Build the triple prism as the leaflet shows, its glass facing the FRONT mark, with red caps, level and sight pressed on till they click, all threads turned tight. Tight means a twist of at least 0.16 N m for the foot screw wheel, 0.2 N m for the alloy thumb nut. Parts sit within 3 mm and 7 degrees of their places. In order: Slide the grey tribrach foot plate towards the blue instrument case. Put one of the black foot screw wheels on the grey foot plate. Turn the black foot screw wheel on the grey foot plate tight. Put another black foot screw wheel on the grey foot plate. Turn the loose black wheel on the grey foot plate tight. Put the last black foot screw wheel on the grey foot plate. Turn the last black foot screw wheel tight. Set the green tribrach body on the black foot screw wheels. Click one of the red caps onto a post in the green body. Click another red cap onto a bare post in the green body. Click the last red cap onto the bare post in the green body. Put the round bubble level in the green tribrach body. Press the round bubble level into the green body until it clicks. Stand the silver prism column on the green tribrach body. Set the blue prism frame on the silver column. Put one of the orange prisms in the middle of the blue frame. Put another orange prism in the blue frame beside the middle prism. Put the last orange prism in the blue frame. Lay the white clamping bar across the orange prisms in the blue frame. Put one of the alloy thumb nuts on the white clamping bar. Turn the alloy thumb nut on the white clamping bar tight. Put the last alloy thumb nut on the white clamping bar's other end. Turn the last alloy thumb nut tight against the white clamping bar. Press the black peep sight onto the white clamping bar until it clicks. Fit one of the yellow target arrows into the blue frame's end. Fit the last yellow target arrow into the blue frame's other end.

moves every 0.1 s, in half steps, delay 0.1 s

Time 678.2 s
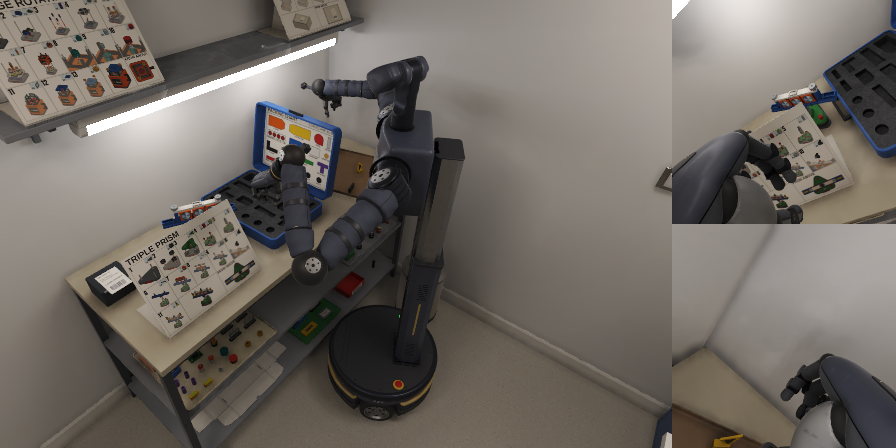C540 R503737756509599515554483582030t515516624i516578625m506543574r490540566l479539560e557685696 L456701522500600500588499452021t515471625i524435625m507435625r490459566l479461560e491699445

R495566506504530505500
R499564502505530506500
R502564497505530506500
R505562494507532508500e462528487
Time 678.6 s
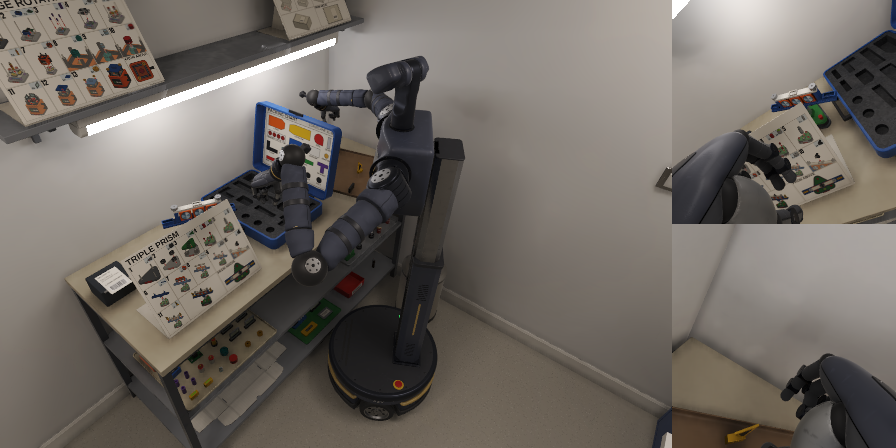C540 R502751757509598515571483568030t515516624i516578625m506543574r490540566l479539560e548693693 L456701522500600500588499452021t515471625i524435625m507435625r490459566l479461560e491699445

R507562490506534509500
R511564486508538513500
R513570482507538518500
R514570488509534519500
